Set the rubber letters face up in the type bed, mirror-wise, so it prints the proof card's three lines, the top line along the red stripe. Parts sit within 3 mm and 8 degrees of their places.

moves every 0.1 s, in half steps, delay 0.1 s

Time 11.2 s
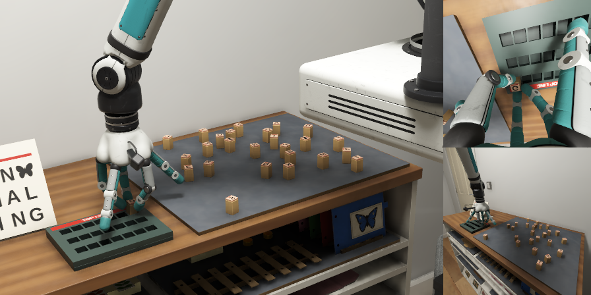C521 R450637541500600501417500556018t500482647i608465634m509513646r490514647l392465634e507491521

R503494500t500496500i502499499m503504500r497504500l498499499
R503492500t500494500i503499498m505507500r496506500l497499498
R503488500t500495500i503499497l497499497
R504476499r498503500
R510468502
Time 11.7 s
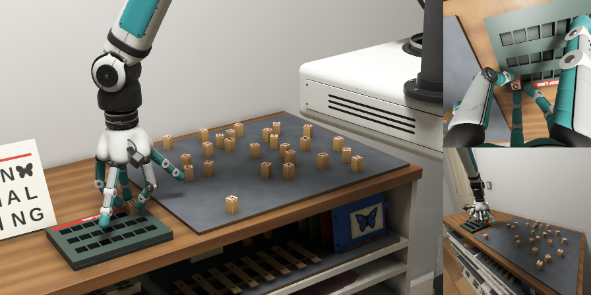C521 R450635541500600501417500556031t500476647i610464632m513518646r486519647l390464632e508490521

R531470513
R555478528i501500499l499500499
R585482545
R607484554
R618484560
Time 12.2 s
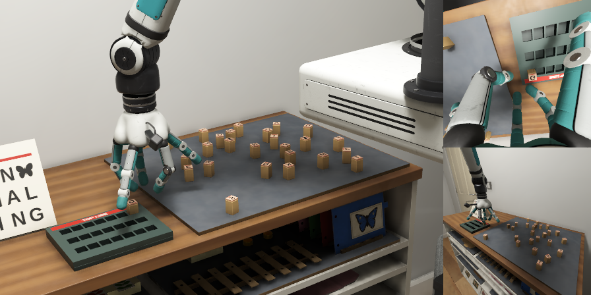C521 R461629547500600501417499556034t500475647i612464629m515520646r486520647l388464630e514482524

R619486562500498500500
R618490563
R616492564500498497500
R616494564500498497500
R618494563501496499500
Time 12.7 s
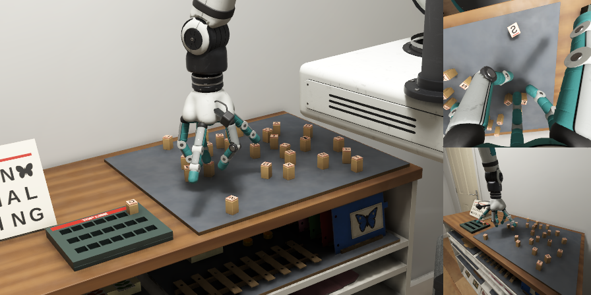C521 R491626564500600500416499554034t500475647i613464629m515520646r486520647l387464629e529473536

R618496563
R619498562500498500500
R621502560499498499500
R622504559
R622504556501496499500
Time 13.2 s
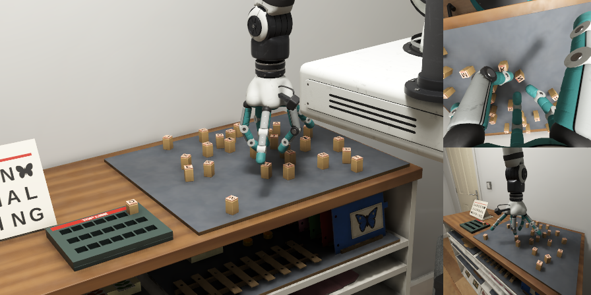C521 R526626583500600500415500552034t500475647i613464629m515520646r486520647l387464629e550470550

R622504550
R617504544
R607506540500498497500
R586508532
R563510521
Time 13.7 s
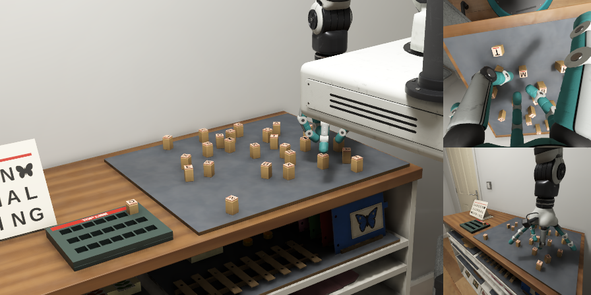C521 R553627595500600500414500550034t500475647i613464629m515520646r486520647l387464629e564470557

R534516510
R513520502
R503514500
hold
hold
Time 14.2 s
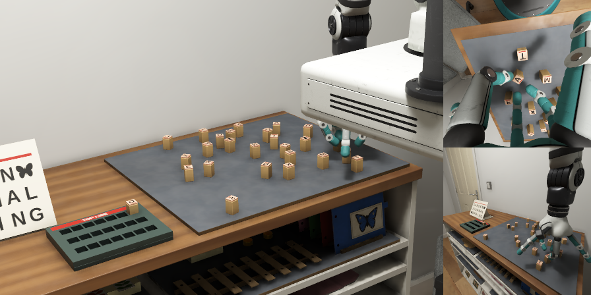C521 R562631598500600500413500550034t500475647i613464629m515520646r486520647l387464629e569474562

hold
hold
hold
R499498499
hold
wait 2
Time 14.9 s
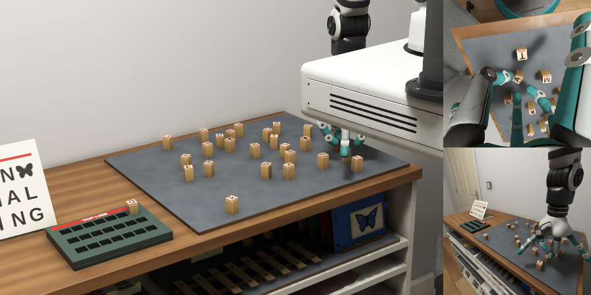C521 R562631598501600500413501550034t500475647i613464629m515520646r486520647l387464629e569474561

R502512496500500503500t500503500m498497500r502497500
R503524494t500505500m497496500r503495500
R504526496r503495500
R501520499t500505500m497496500r504495499
Rt500505500m497496500r504495499
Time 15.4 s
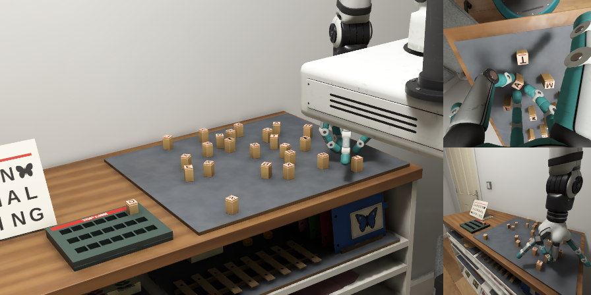C521 R562637597499600500413500550023t500480647i613464629m512516647r489515647l387464629e569478565

R501502499t500505500m497496500r504495500
Rt500505500m497496500r503496500
Rt500501500m499499500r500499500
Rt500501499i499500501m499499499r500500499l501500501
Ri498501502l502501502
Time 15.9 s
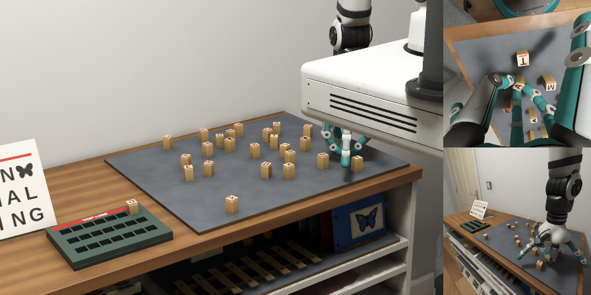C521 R562637597499600500413500550017t500484647i613464629m510514647r491512647l387464629e569478565

R500496497t500501499r501500499
R500478497i498501502l502501502
R500458497
R496450498
R486456494500498500500i499500501l501500501
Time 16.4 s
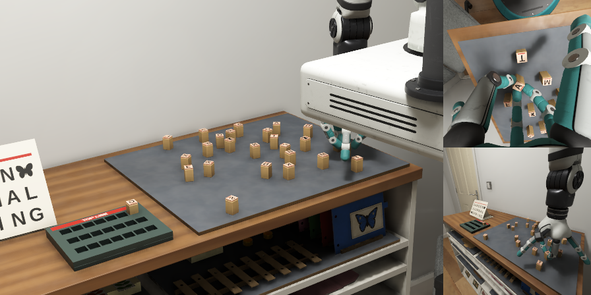C521 R562631597499600500413499550017t500484647i610465631m510514647r491512647l390465631e569474562

R458464481500492500500
R429470467500482500500
R401472455500460500500
R386470447500440500500
R381470441500430500500
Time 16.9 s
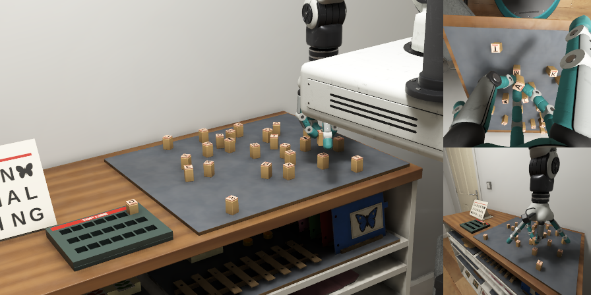C521 R541622588500600501403500524017t500484647i610465632m510514647r491512647l390464632e558466550

R381472441499426501500i500500499l500500499
R381476444499424501500
R381478444499422501500i500500499l500500499
R381482441499422501500
R379486440499422501500
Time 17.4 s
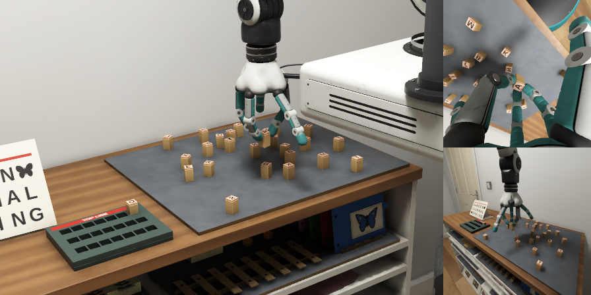C521 R512616574501600500407501462017t500484647i609465632m510514647r491512647l391465632e546464539

R381490438499422501500l499500500
R381496438499422501500i501500500m499498499
R382502437499424501500
R382508437499424501500l501500501
R382514437499424501500i499500501
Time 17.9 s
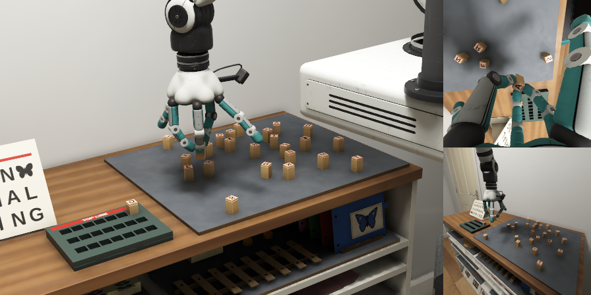C521 R480615557501600500455501411017t500484647i610464631m510514647r491512646l390465631e531467528

R385520437499426501500
R393526440500436503500
R403528448500450503500
R424528459499470501500r501500500
R445526469499486501500
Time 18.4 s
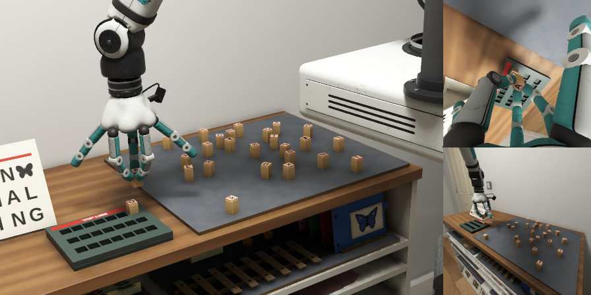C521 R451622541501600501511501401017t500484647i610464632m510514647r491512646l390464632e515480520

R471526483
R492522494
R503514500
hold
hold
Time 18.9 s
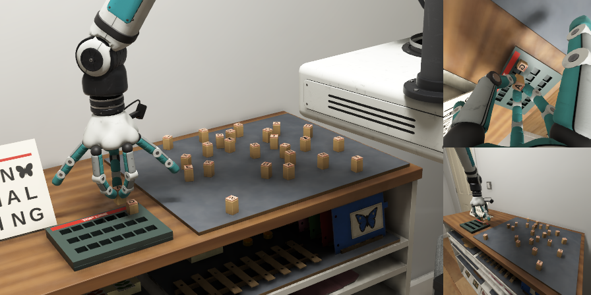C521 R445628538501600500514500401017t500484647i610464632m510514647r491513647l390464632e509487519

hold
hold
hold
R503496500
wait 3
R503510503500504500500
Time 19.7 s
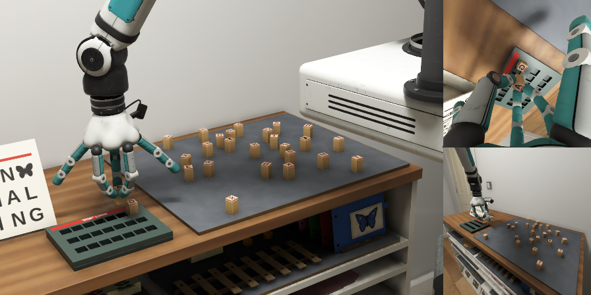C521 R445628538500600500514500401017t500484647i610464632m510514647r491513647l390464632e509487519

R503520506500510500500
R504524504
R501522501
R503520500
R503518500
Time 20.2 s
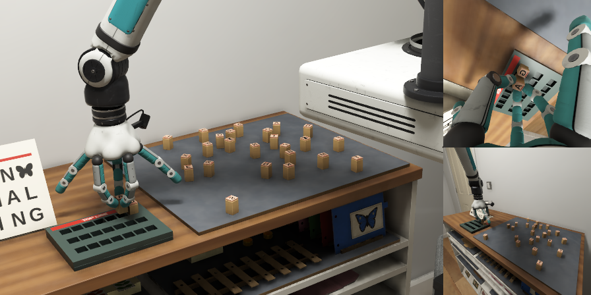C521 R445633539501600500509500400017t500484647i610464632m510514647r491513647l390464632e507491520

R503516500
R504514499
R501508499
R501500499
hold
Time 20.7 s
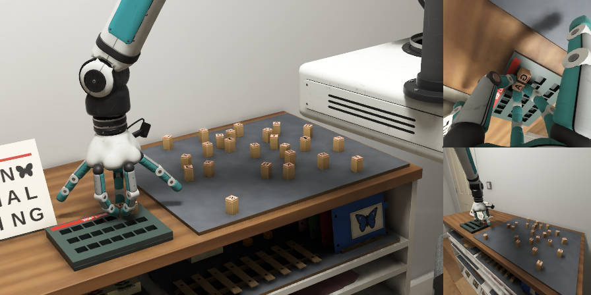C521 R445637539501600500509500400017t500484647i610464632m510514647r491513647l390464632e505494520

hold
hold
Rt500501500m500499500r500500499
R503496500t500499500m500501500r500501500
Rm501501500r499501500
R503496500t500499500
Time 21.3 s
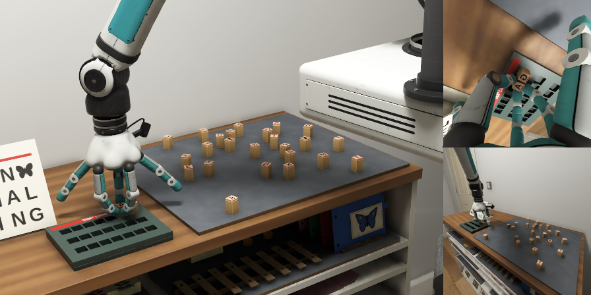C521 R445637539501600500509500400018t500483647i610464632m511515647r491513646l390464632e506494520

Rt500498500m501501500r499502500
R503492500t500497500m502503500r498503500
R503486500t500493500i502499498m504505500r496506500l498499498
R503474500r496506500
R506466503i503499498m502503500l497499498
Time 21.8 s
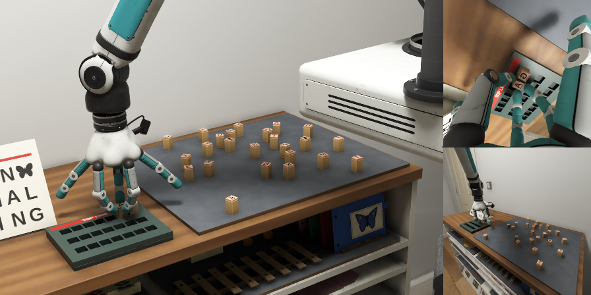C521 R445634539500600500509500400029t500477647i611464631m514519647r487518646l389464631e507492520

R515470522r498502500
R526480549500502500500i501500499l499500499
R542486581500510500500
R554486603500520500500i502499498l498499498
R562486614500526500500
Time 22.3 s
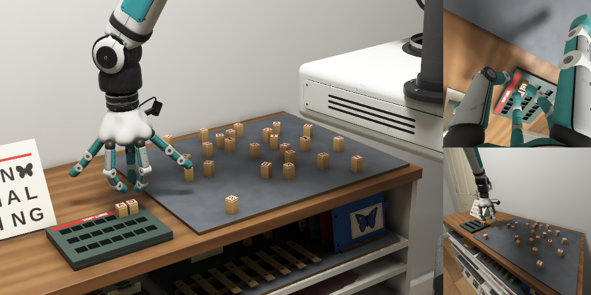C521 R453629555500600500502500400033t500475647i610464632m515520647r486520646l390464632e512487528

R563486616500530500500l497499497
R565486614500532500500i501500499l499500499
R566486616501532499500
R566488616503532500500l499500499
R567490615503532500500
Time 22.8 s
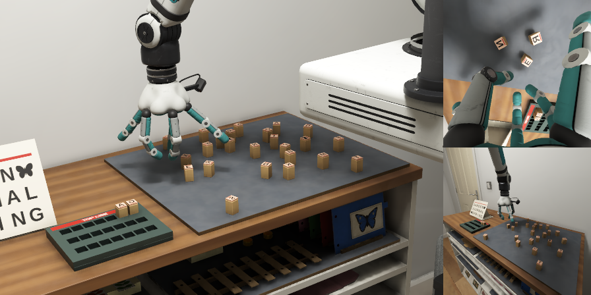C521 R469626586500600500473500404033t500475647i612463629m515520647r486520646l389464631e522487544

R570490612500532500500
R573492612500530500500
R573496612500528500500
R573500609501524499500
R569508602501514499500
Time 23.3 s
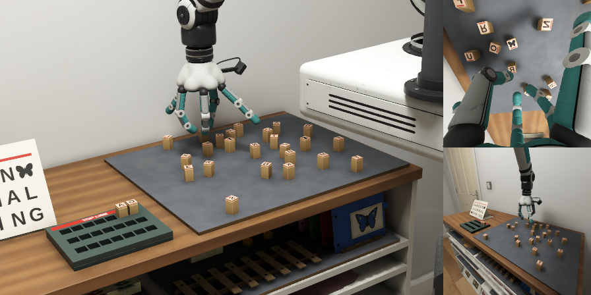C521 R488625617500600499449499414033t500475647i613463629m515520647r486520646l389464631e533492559

R564512593
R551514573
R537516553
R522520526
R510522507
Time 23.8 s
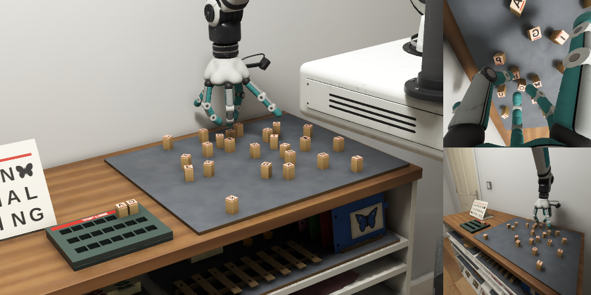C521 R499629634500600499447500415033t500475647i613463629m515520647r486520646l389464631e539500567

R501512499
R500502497501502501500
R501498499
hold
R501500499t500502500m498498500r501499500
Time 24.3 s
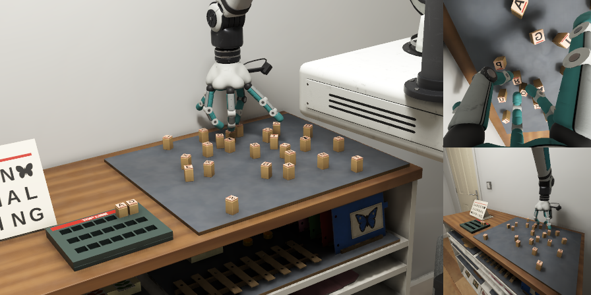C521 R499631635500600500446500416033t500475647i613463629m515520647r486520646l389464631e539502568

R501510499500498500500t500506500m497495500r503496500
R503520497m497495500
R504524499t500506500m496495500r503496500
R503520500t500506500m496495500r503496500
Rt500506500m496495500r503496500
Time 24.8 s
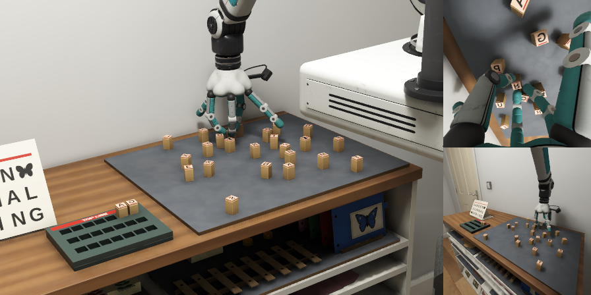C521 R499636635500600500447500415020t500483647i613463629m510514647r489515647l389464631e539506569

R501502499t500506499m496495499r503496500
Rt500502499m498498499r501499499
Ri499500501l499500499
Ri498501502
hold
R501494499m499499499l499499499
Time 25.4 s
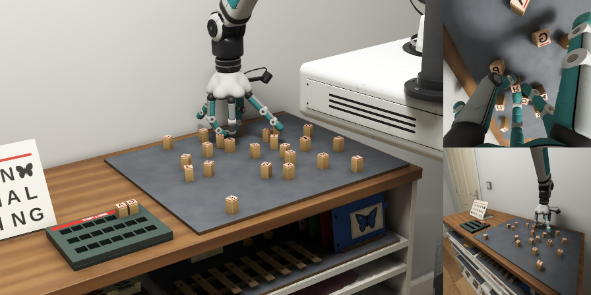C521 R499637635500600500447500415016t500485647i612464630m509512647r489515647l390465632e538506569

R503476497
R503458497
R499452496i499500501
R493458487
R477468464
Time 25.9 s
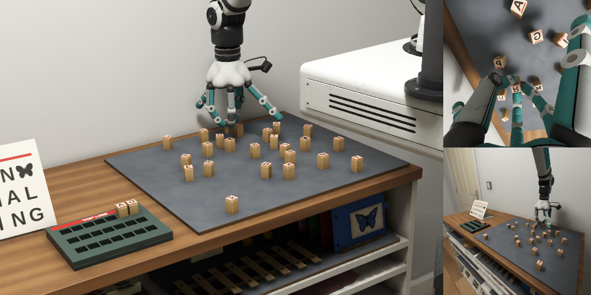C521 R498628633500600500447500415016t500485647i610464631m509512647r489515647l389464631e539499567

R460478436500504500500i500500499
R441482410500522500500
R432482394500540500500
R431480387500554500500
R433480385497564500500
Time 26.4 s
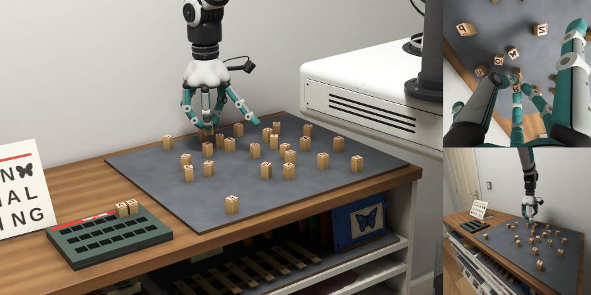C521 R485624613500600501431500428016t500485647i607465635m509512647r489515647l389464631e533491558

R434482387497568500500
R434484387500568500500
R435484386500568500500
R438486383499568501500
R438490383499568501500
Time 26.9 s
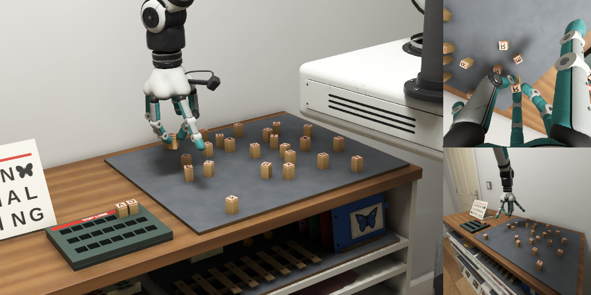C521 R467620582501600501402501482016t500485647i606466635m509512647r489515647l389464631e524483542

R438494383499568501500
R438500383499568501500
R438508386499568501500
R439514393500558500500
R442518404500546500500
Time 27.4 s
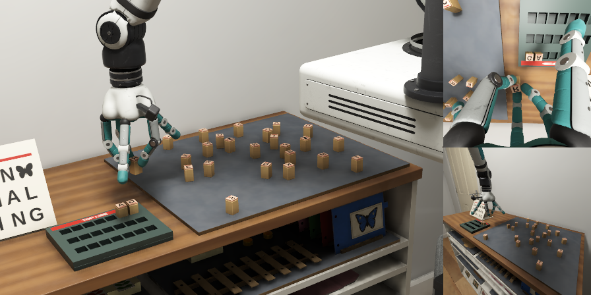C521 R450620550500600500409500542016t500485647i606466635m509512647r489515647l389464631e515482526

R455520425499528501500
R468518448499512501500
R486520473
R498520489
R501514499
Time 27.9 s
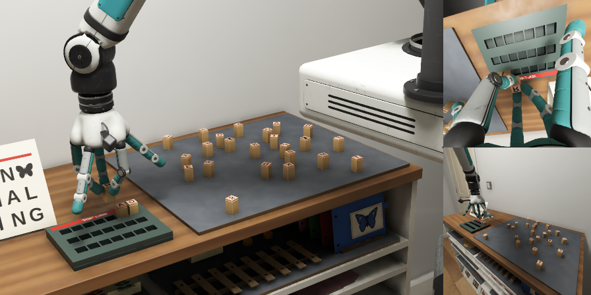C521 R441627535501600500418501557016t500485647i606466635m509512647r489515647l389464631e507489517

hold
R503498500
hold
R503500500
R503510500
R503522500
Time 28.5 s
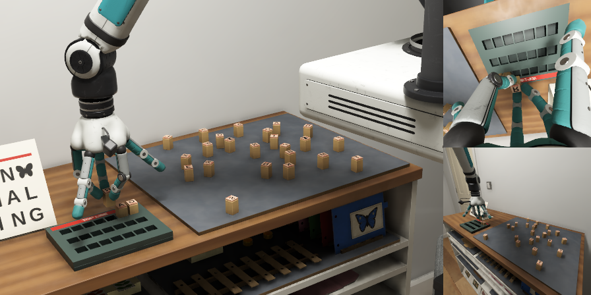C521 R441628535500600500418500557016t500485647i606466635m509512647r489515647l389464631e507489517

R504526499
R504522499
R503518500
R503516500
R501514499
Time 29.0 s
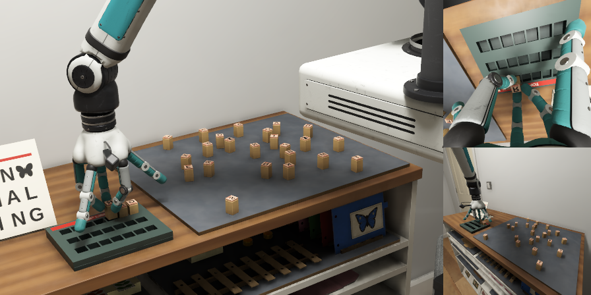C521 R441635535501600500418501557016t500485647i606466635m509512647r489515647l389464631e505493518

R501512499
R503508500
hold
hold
hold
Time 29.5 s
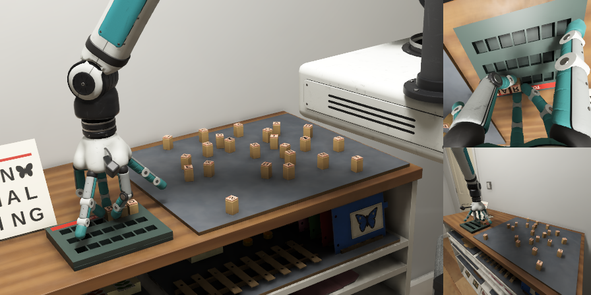C521 R441637535500600500418500557016t500485647i606466635m509512647r489515647l389464631e504496518

Ri502499498m499500500r500499500
Rt500499500i501500500m500499500r500499500
R503496500m500501500r500501500
Rt500499500i501500499m501501500r500501500
R503496500t500499500r499502500
